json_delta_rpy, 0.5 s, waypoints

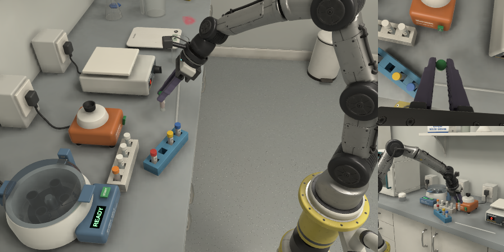R 479 -200 129, 58 7 -81, 12 -99 0, 17. Camera 336 517 693, 7 -72 -69, -100 -9 0

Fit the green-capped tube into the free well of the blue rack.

{"arm": {"position": {"x": 1.0, "y": 0.1, "z": 11.0}, "rotation": {"roll": 0.0, "pitch": -0.1, "yaw": 0.0}, "grip": 0.16}}
